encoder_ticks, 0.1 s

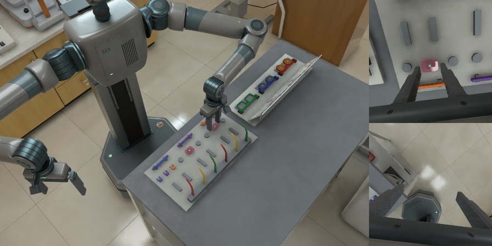R joints 112 73 -98 109 -79 100 -103, 503 -469 266, 0 1 -100, -64 -77 0, 128. L joints 77 48 -93 124 76 -84 86, 486 217 32, 0 0 -100, 17 -99 0, 48. Torso joints 737. Base. Camera 1180 -359 1316, -50 30 -81, 59 80 -7
3327,2881,936,3292,1147,3191,873,128,2926,2594,992,3454,2911,1089,3029,48,737,0,0,2048

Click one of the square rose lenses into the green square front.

3327,2881,936,3292,1147,3192,873,128,2921,2594,990,3453,2905,1093,3029,48,738,0,0,2048
